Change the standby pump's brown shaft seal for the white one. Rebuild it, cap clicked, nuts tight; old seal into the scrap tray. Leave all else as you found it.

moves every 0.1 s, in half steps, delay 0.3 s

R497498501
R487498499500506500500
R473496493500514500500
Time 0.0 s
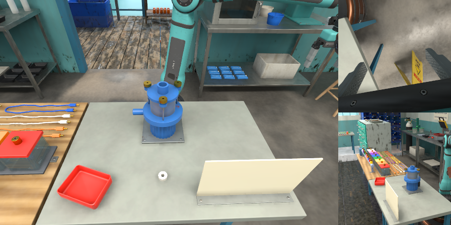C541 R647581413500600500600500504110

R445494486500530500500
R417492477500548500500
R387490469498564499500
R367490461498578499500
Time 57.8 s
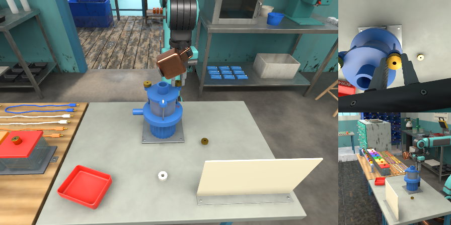C541 R509592393500600500595500531024

R496498505500356500500
R496498505500356500500
R496498505500356500500
R497498503499356502500
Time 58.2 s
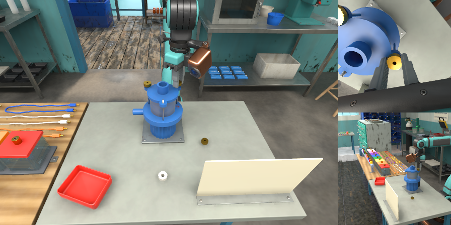C541 R509592393500600500554500584024

R497498503499356502500
R497498503499356502500
R497498503500356500500
R497498503500362500500
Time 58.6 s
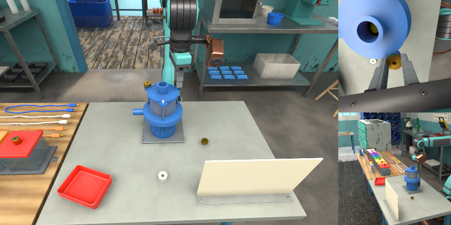C541 R509592393501600500469500595024

R497498503500398500500
R497498501500448500511
R497500501500522500500
R497500501500584500500
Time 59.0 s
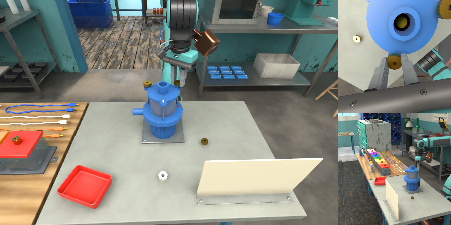C541 R509592393500600500412500547024

R499500502499626502500
R499498502500644500500
R499498502500650500500
R500498500500652500500
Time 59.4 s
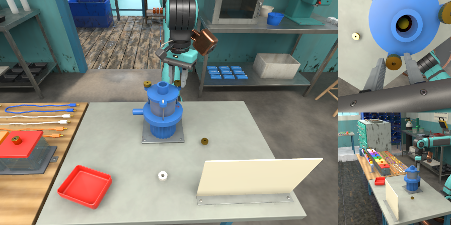C541 R509592393500600500417500556035

R500498500500652500500
R502498501500652500500
R501498503500652500500
R501498503499652502500
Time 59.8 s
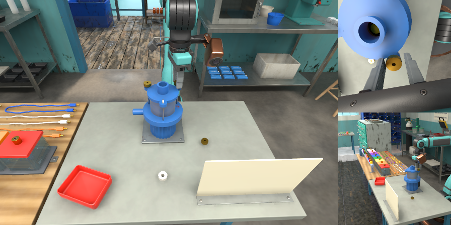C541 R509592394500600500484500599035

R499498502499652502500
R500500500499652502500
R500500500497652501500
R500500500499652502500
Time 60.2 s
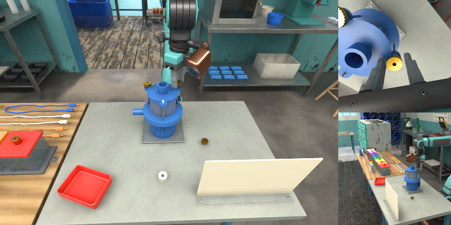C541 R509592394500600501562499578035

R499498502499652502500
R499498502500652500500
R499498502500652500500
R500498500500652500500
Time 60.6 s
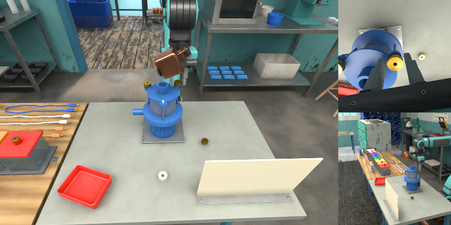C541 R509592393500600500600500507035

R500498500500652500500
R502498501500652500500
R501498503500652500500
R501498503502652501500
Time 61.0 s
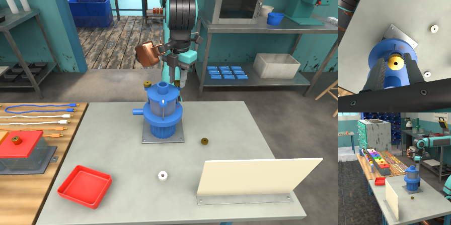C541 R509592394500600500572500431035

R500500500502652501500
R500500500502652501500
R500500500500652500500
R499498502500644500500
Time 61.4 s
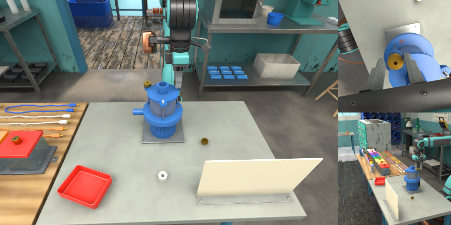C541 R509592394500600500497500400035

R499498502500606500500
R499498502500554500480
R500498500501478498500
R500498500501416498500
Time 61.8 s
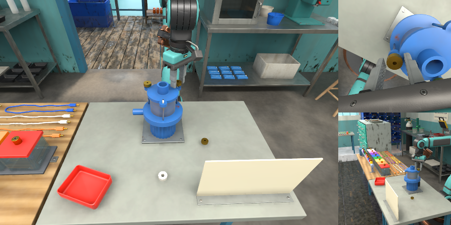C541 R509592394500600500425499433035

R500498500501374498500
R500498500500356500500
R499498502500350500500
R501498503500348500500
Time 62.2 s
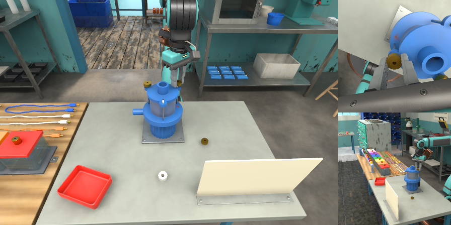C541 R509592393500600500432500426024

R501498503500348500500
R501498503500348500500
R501498503500348500500
R500498504500348500500
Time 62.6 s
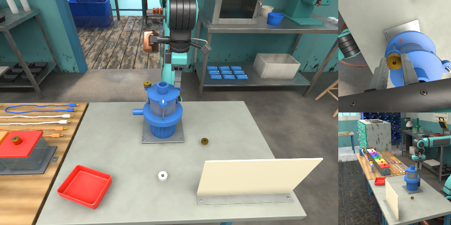C541 R509592393500600500507500400024

R500498504500348500500
R500498504500348500500
R500496506500348500500
R500496506500348500500
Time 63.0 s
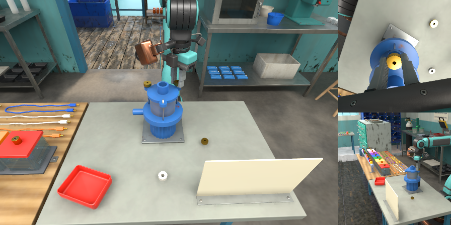C541 R509592393500600500578500438024

R500496506500348500500
R498494506500348500500
R498494506500348500500
R498494506502348501500
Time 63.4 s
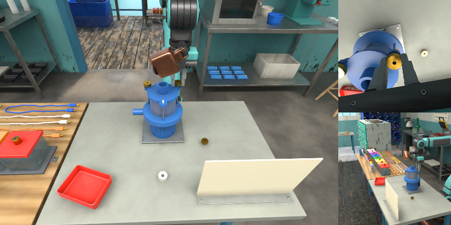C541 R509592393500600500599500516024

R496492505502348501500
R496492505502348501500
R496492505500348500500
R496490505500348500500
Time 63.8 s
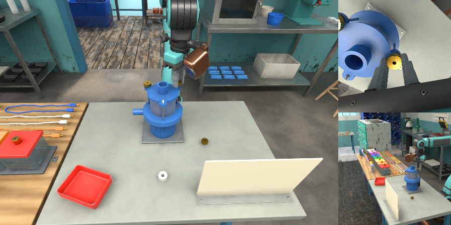C541 R509592393500600500554500584024

R496490505500348500500
R495490502500346500500
R495490502500348500500
R497494501501356503500
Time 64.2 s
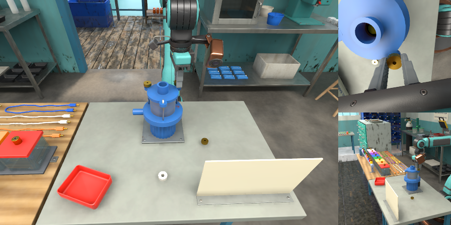C541 R509591393501600500475500597024

R497498501501394503500
hold
R497498501
hold
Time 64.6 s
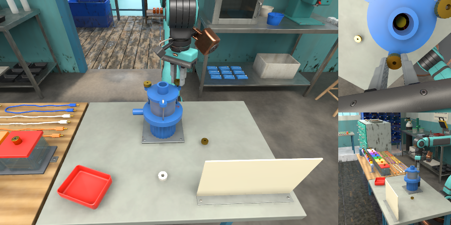C541 R509590393501600500412501548024

hold
hold
R497480501500506500500
R499460502500514500500
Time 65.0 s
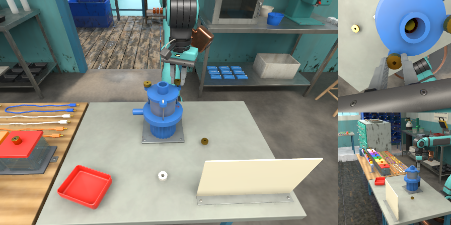C541 R509590394500600500405500532024

R503436499499536502500
R510426497499556502500
R525436491500570500500
R543460485500574500500
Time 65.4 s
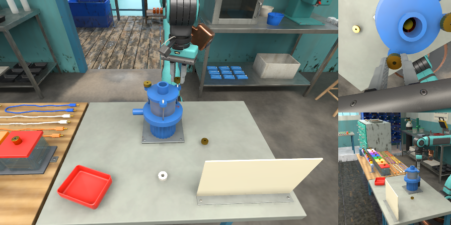C541 R509587394500600501406500535024

R566496475498584499500
R582530469498596499500
R590560465498608499500
R592580466499616497500
